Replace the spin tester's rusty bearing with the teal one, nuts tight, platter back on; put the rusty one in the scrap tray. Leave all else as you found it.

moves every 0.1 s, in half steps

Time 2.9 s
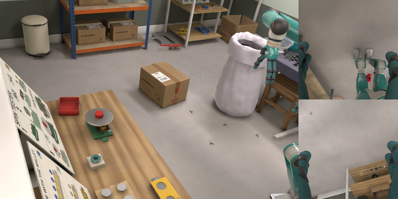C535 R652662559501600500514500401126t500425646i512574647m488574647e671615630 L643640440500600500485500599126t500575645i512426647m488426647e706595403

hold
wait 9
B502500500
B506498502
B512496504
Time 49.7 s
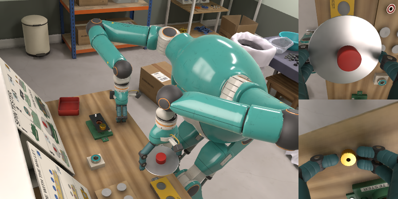C535 R487700504500600500522500402029t500476629i512522631m488522631e453629569 L523668413500600500411500454093t500558646i512447647m488449647e590603382

hold
hold
R500498500
hold
R500498500
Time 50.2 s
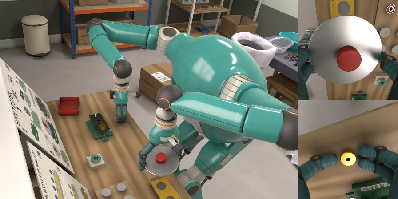C535 R487700504500600500522500403030t500476629i512523631m488523631e453629569 L523668413500600500411500454093t500558646i512447647m488449647e590603382

R500498500
R500492500
R500480500
R500454500
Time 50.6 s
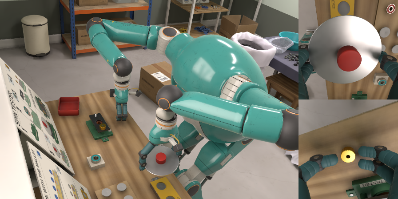C535 R488697504500600500522500402030t500476629i512523631m488523631e453628569 L523668413500600500411500454093t500558646i512447647m488449647e590603382

R500428500500504500500e506452500
R495424489500518500500
R489434478500536500500
R488458472501566498500
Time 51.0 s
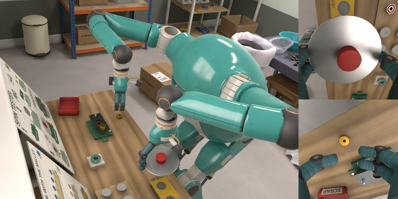C535 R486681501500600499502499400030t500476629i512523631m488523631e454619569 L523668413500600500411500454093t500558646i512447647m488449647e590602382

R487480468499590498500
R483494463500602500500e500488471
R482498459500606500500e501486466
R481498457498606501500
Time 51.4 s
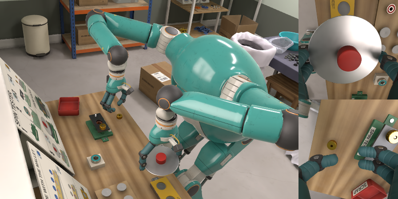C535 R482680493500600500433501426030t500476629i512523631m488523631e454616562 L523668413500600500411500454093t500558646i512447647m488449647e590603382

R481496457498604501500
R480498458498604501500
R480498458498604501500e503492468
R481498457498604501500e505492465
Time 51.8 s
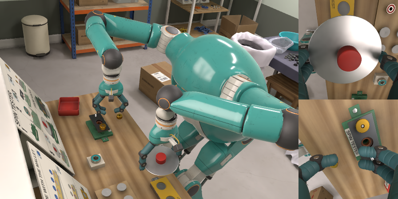C535 R478680484500600500400500494030t500476629i512523631m488523631e455615555 L523668413500600500411500454093t500558646i512447647m488449647e590602382

R481496457498604501500e505490467
R482498459499606498500e506492465
R483500461498600499500e506492471
R488506472498572501500
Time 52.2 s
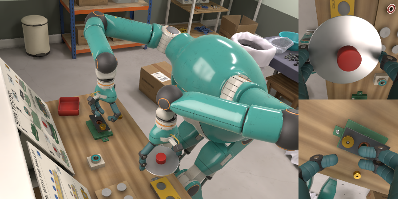C535 R474680475500600500422501563030t500476629i512523631m488523631e456614548 L523668413500600500411500454093t500558646i512447647m488449647e590603382

R491512484501542502500
R495510491500520500500
hold
hold
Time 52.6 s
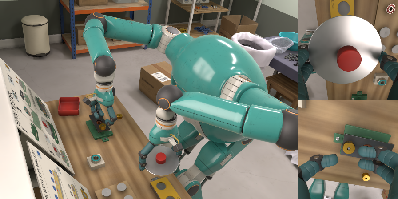C535 R473681473500600500431500573030t500476629i512523631m488523631e456614545 L523668413500600500411500454093t500558646i512447647m488449647e590603382

hold
R500518500500518500500
R499536498500534500500
R499544498500526500500
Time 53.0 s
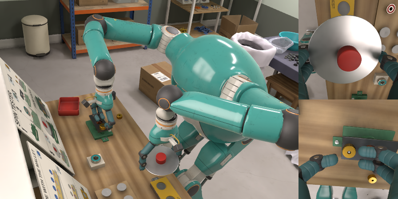C535 R473686473500600500443500582030t500476629i512523631m488523631e456616545 L523668413500600500411500454093t500558646i512447647m488449647e590603382

R500538500
R500522500
R500508500
hold
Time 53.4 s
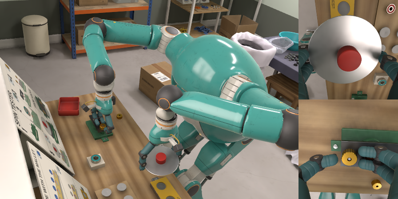C535 R473690473500600500444500583030t500476629i512523631m488523631e455619544 L523668413500600500411500454093t500558646i512447647m488449647e590603382

hold
Rt500506500i500496500m500496500
Rt500507500i500495500m500495500
R499500502500498500500i500495500m500495500
R499500502500496500500i500495500m500495500
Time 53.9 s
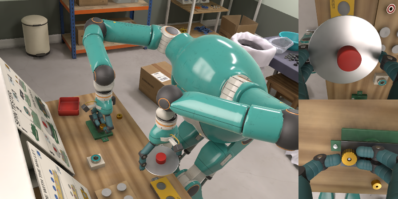C535 R473690473500600500444500583021t500481630i512519631m488519631e455619545 L523668413500600500411500454093t500558646i512447647m488449647e590603382

R500500500500488500500t500497500i500495500m500495500
R500500500500480500500i500495500m500495500
R500500500500466500500i500500499m500495500
R500500500500450500500t500503499i500497499m500498499
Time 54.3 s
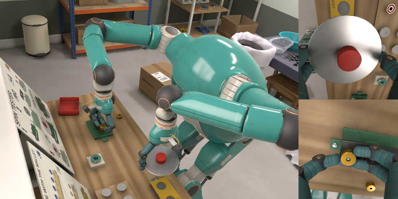C535 R473690474500600500432500573019t500479630i512516631m488514631e455620545 L523668413500600500411500454093t500558646i512447647m488449647e590603382

R502500499500430500500t500510495i500493496m500494496e500500500
R501500498501414502500t500517491i500487493m500489493
R501498498501398502500t500517490i500485492m500487492
R501498498500390500500t500514492i500486492m500488493e499506502
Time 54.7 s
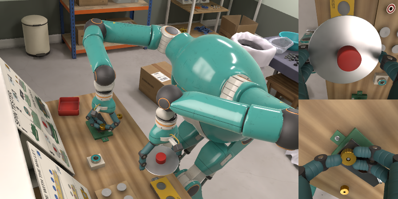C535 R473690474499600500402499521015t500482628i512516631m488514630e455621545 L523668413500600500411500454093t500558646i512447647m488449647e590602382

R500498500499386498500t500517490i500483491m500485491
R502498499500386500500e500502500
R502498499502384499500
R502498499502382499500
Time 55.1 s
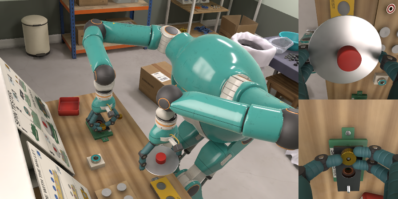C535 R473690474500600500420500440015t500483629i512516631m488514631e455622545 L523668413500600500411500454093t500558646i512447647m488449647e590602382

R502498499502384499500e499504502
R502498499500384500500
R502498499502386499500
R502498499502384499500e501502496
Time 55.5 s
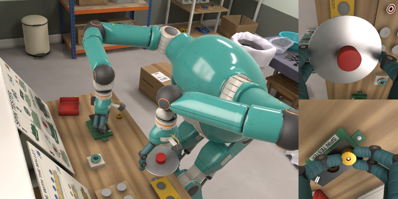C535 R473690474500600500492500400015t500483629i512516631m488514631e455623546 L523668413500600500411500454093t500558646i512447647m488449647e590603382

R502498499502384499500
R502498501501386502500
R502500501501386502500e500500500
R502500501502382501500
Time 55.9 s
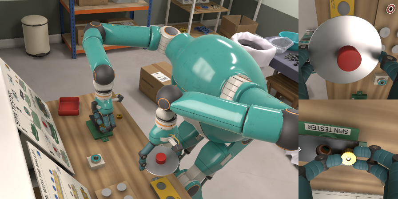C535 R473690473500600499570499428015t500483629i512516631m488514631e455624546 L523668413500600500411500454093t500558646i512447647m488449647e590603382

R501498502502382501500
R501498502502386501500
R501500502502386501500e501502496
R501500502502384501500
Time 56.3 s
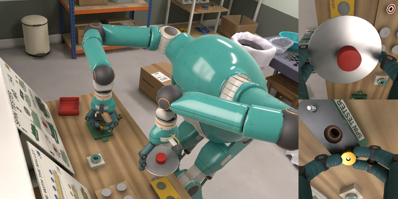C535 R473690473501600500600499506015t500483629i512516631m488514631e455625545 L523668413500600500411500454093t500558646i512447647m488449647e590602382

R501500502501384502500
R499500502501384502500e500500500
R499500502501384502500
R498500501501384502500
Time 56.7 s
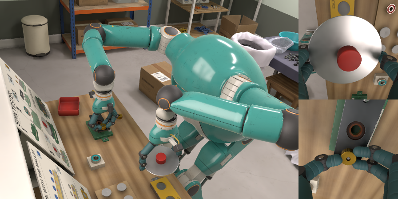C535 R473690473500600500561500579015t500483629i512516631m488514631e455626545 L523668413500600500411500454093t500558646i512447647m488449647e590603382

R498500501500384500500
R498498501500394500500e500500500
R498500501499432502500
R498500501499476502500
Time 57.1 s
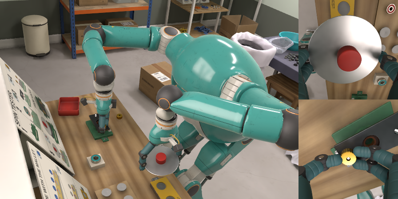C535 R473690473500600501494499600015t500483629i512516631m488514631e455626545 L523668413500600500411500454093t500558646i512447647m488449647e590603382

hold
hold
R498500499498506499500t500513492i500486492m500488493
R498500499498516499500t500504498i500495498m500496498
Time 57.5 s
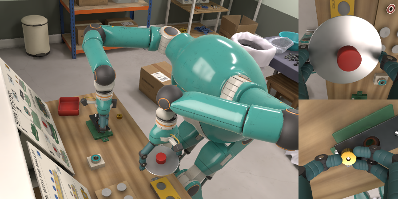C535 R473690473500600500493500600015t500483629i512516631m488514631e455626545 L523668413500600500411500454093t500558646i512447647m488449647e590603382

R498500499498548501500t500499500i500501500m500501500
R498500499500582500500t500498500i500502500m500502500e500496500
R498500501500604500500t500497500i500504500m500504500
R498500501498616501500t500496500i500505500m500504500e501492502
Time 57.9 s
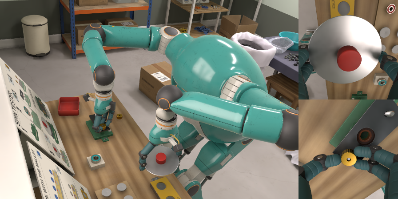C535 R473690473500600501544500590019t500480629i512517631m488516631e455626545 L523668413500600500411500454093t500558646i512447647m488449647e590603382

R500500500498620501500
R500500500498620499500i500502500
R501502502499620498500t500500499m500502500e500496500
R501498502500622500500t500501500
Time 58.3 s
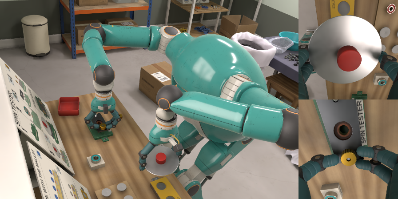C535 R473690473500600500598500522025t500478629i512521631m488519631e455625545 L523668413500600500411500454093t500558646i512447647m488449647e590602382

R500498500500620500500
R500498500498618501500e501492502
R501500502498620501500i500500499
R500500500498622499500
